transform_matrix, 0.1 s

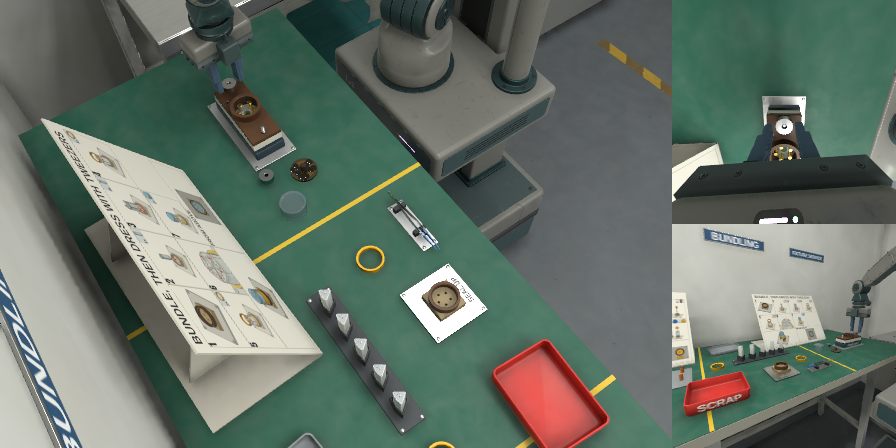R 433 -54 82, 0 -1 -100, -100 -9 0, 32. Camera 697 757 980, -25 -44 -86, -83 56 -5
matrix: 0.089 -0.996 -0.003 0.433 -0.996 -0.089 -0.006 -0.054 0.006 0.003 -1.000 0.082; gripper: 0.032

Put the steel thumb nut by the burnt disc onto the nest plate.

matrix: 0.517 -0.856 0.000 0.440 -0.856 -0.517 -0.007 -0.020 0.006 0.004 -1.000 0.090; gripper: 0.035
